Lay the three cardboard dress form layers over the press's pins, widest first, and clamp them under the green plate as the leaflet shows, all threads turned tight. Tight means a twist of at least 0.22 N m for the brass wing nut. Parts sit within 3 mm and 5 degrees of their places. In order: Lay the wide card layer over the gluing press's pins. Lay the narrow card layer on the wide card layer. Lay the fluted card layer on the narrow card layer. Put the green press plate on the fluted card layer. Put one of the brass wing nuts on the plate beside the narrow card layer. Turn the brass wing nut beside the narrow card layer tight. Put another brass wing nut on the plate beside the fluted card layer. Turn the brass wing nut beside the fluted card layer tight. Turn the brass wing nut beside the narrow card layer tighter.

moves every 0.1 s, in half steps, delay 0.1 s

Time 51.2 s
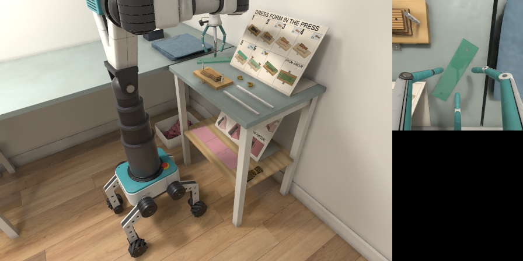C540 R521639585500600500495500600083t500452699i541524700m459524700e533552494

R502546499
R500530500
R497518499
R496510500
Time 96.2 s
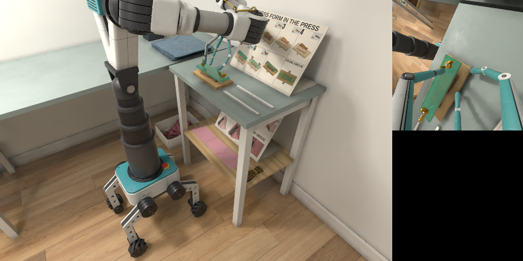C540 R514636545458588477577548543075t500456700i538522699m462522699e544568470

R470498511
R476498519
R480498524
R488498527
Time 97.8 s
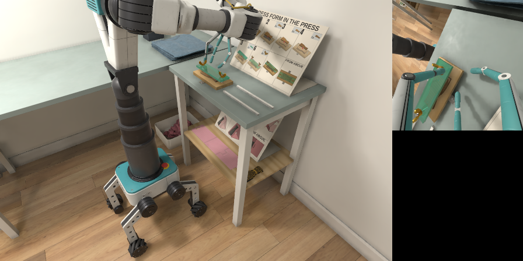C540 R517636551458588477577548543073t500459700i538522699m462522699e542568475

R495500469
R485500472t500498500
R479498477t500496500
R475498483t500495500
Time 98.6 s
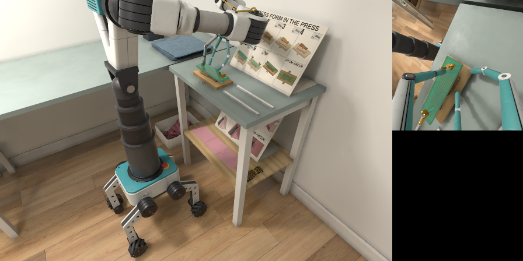C540 R512636545458588477577548543074t500458699i538522699m462522699e544569470

R477498521t500495500
R483498525
R489498529t500497501
R498498529t500499501e491490528
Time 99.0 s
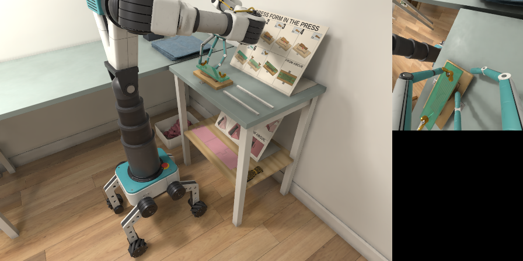C540 R509637548458588477576548543078t500453699i538522699m462522699e542570474

R506498528
R513498525t500503500
R519498518t500504500
R525498511t500506499
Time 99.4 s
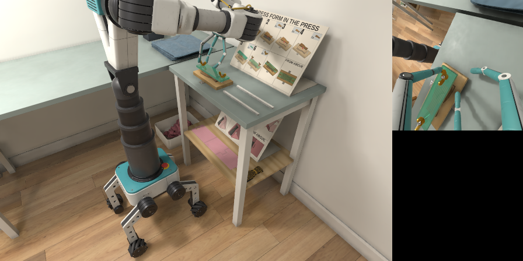C540 R510636552458588477576548543079t500450700i538522699m462522699e541568478

R526498504t500507499
R523498498t500508499
Rt500507500
Rt500507500
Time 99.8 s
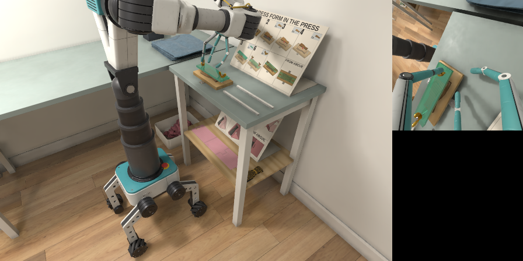C540 R514636553458588477576548543077t500453699i538522699m462522699e541568478

hold
hold
hold
hold
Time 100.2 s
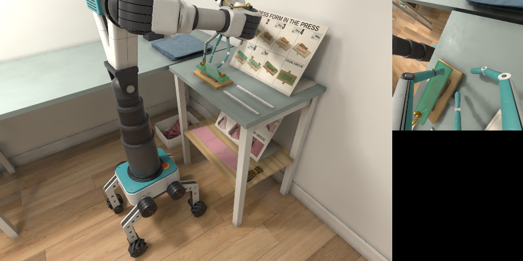C540 R514636553458588477577548543075t500456700i538522699m462522699e541567478

R502474499t500505499i498499500m502499500
R499452498503492501500t500509499i493496500m507496500
R492440492523458503500t500512500i490494500m510494500
R485448485544416505500t500511500i490494500m510494500
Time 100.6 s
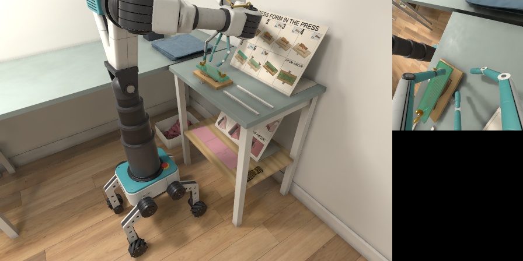C540 R515631553459588477573547549061t500465699i532519699m468519699e542565477

R478464479558384503500t500511500i490494500m510494500e519496463
R475478478560370502500t500510500i490494500m510494500e516502462
R473486479557364501500t500504500i496498500m504497500e513502466
R473490479552360499500t500503500i496498500m504498500
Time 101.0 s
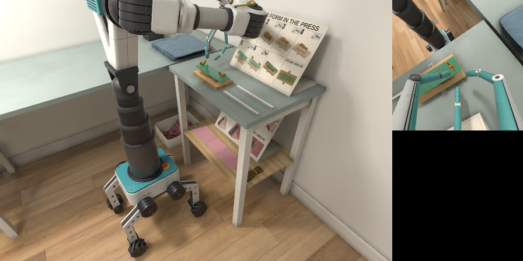C540 R512627550470594483528525593036t500477699i522512699m478512699e545565471

R474490481547358497500t500502499i497498499m504498499
R474492481541356493500t500511497i487492496m514492496
R476490480537356490500t500499500i500500501m501500500
R475492478531354486500t500507499i491495498m509495498
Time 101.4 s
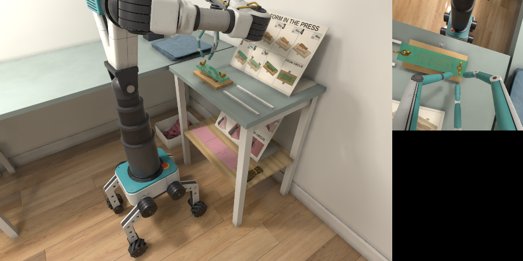C540 R510626547484598491449500586019t500483697i514508697m487507697e546566466

R475490478526354484500t500495502i506503502m493504502e511486480
R476494480521360482500i503502501e510482483
R482500488513400485500
R489506494t500499501i501501501m499500501
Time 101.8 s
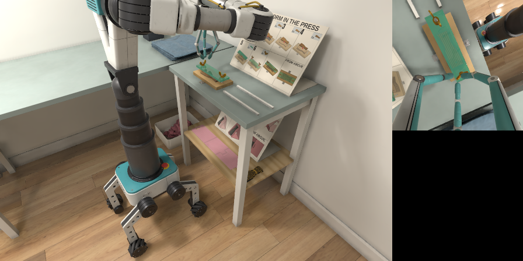C540 R507625544498600499402498520028t500480699i517510699m482510699e548563463

R495506498t500505498i493496498m507496498
Rt500501500i499499500m501499500
Rt500505499i494497499m505497499
Rt500498501i503502501m497502501
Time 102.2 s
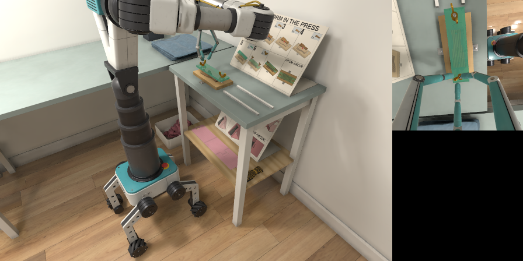C540 R506626544500600500400500506022t500482699i514508699m485508698e548564463

R496498502500500500500m498501501
hold
hold
hold
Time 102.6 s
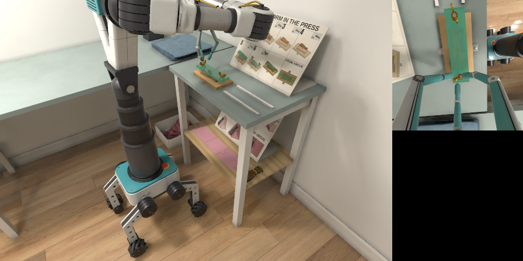C540 R506626544500600500400500506026t500480699i516510699m483510699e548564463

R497512499500502500500
R497526499500506500500
R497532499500510500500
R497526499500516500500
R497516497500548500500
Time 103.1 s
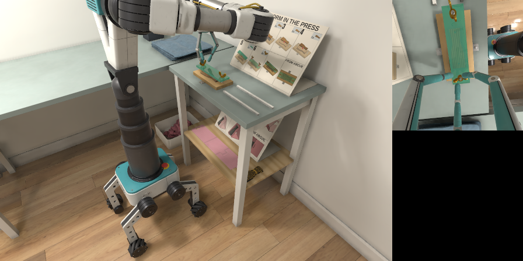C540 R506631544500600500401500511026t500480699i517510699m483510699e547566462

R496506495500582500500
R494500492500608500500
R492498492500620500500
R490498493500624500500
